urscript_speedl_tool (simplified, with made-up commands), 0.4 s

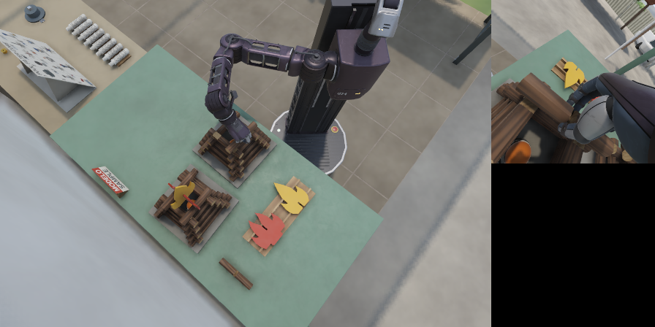R -12 1032 450, 0 100 1, 76 0 -65, 21, tips 13 22 104, 20 56 105, 6 55 105, -8 35 48, -18 35 43. Base. Camera 1225, 0 95 31, 100 0 0

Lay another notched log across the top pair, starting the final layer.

speedl(in_tool([0.002, -0.001, 0.041, 0.00, 0.06, -0.05]), a=5)
rq_move(237)
set_thumb([0.000, 0.000, 0.000])
set_index([0.000, 0.000, 0.000])
set_middle([0.000, 0.000, 0.000])
set_ring([0.000, 0.000, 0.000])
set_little([0.000, 0.000, 0.000])
set_base([0.000, 0.000, 0.000])
